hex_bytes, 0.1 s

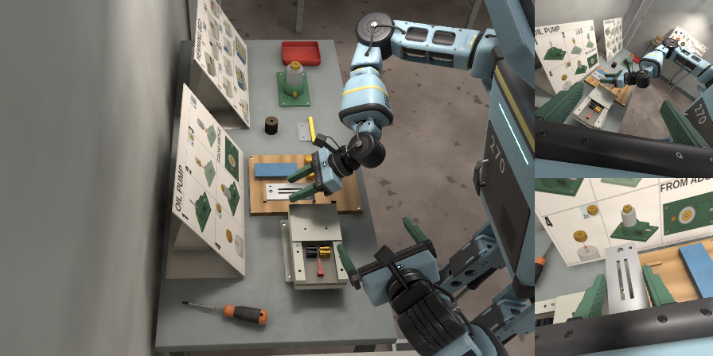R 97 1082 928, -79 61 -5, -5 1 100, 51. L 206 788 566, -20 32 93, 92 -27 29, 110. Base. Camera 1193, 2 75 66, 100 -3 0

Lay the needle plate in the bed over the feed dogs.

7BA6D47A68008008009F5800800800800800800000800800800
